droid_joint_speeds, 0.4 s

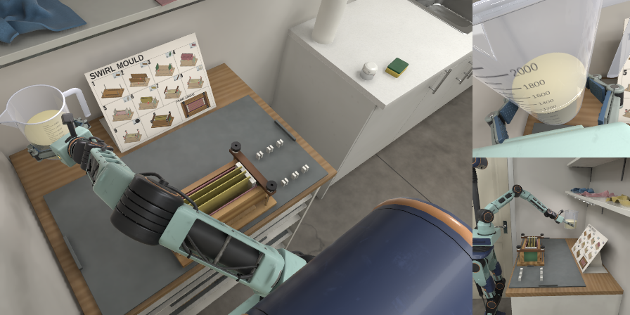R joints -44 53 -35 86 -18 -18 45, 800 267 214, 87 21 -44, 24 -97 0, 126. Torso joints 447. Base. Camera -1 267 1052, 42 -39 -82, -60 -80 8

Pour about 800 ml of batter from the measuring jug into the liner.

[0.28, -0.52, 0.22, 0.54, -0.51, -0.31, -0.12, 0.15, -0.002, 0.000, 0.000, 0.000]
